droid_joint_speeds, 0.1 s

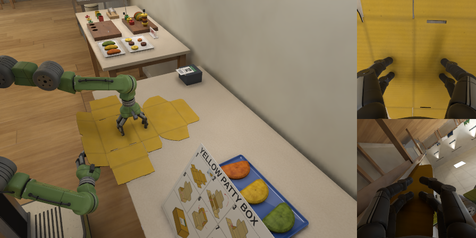R joints 29 -18 29 55 129 -129 -125, 386 -88 798, 24 97 -2, -80 21 56, 12, tips 18 -14 147, 18 14 147, -18 12 146, -18 -14 146. L joints -22 37 33 17 33 -104 55, 611 -22 816, 1 -1 -100, -100 -1 -1, 100, tips 18 59 147, 18 -58 146, -18 -58 146, -18 61 145. Torso joints 693. Base. Camera 428 -913 1618, 33 69 -65, 90 -44 0

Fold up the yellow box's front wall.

[-0.05, -0.13, 0.30, 0.10, 0.03, -0.16, 0.96, 0.90, 0.000, 0.000, 0.000, 0.000, 0.000, 0.000, 0.000, 0.000, 0.000, 0.000, 0.000, 0.000, 0.00, 0.00, 0.00, 0.00, 0.00, 0.00, 0.00, 0.21, 0.000, 0.000, 0.000, 0.000, 0.000, 0.000, 0.000, 0.000, 0.000, 0.000, -0.010, 0.010, 0.000, 0.000, 0.000, 0.00]
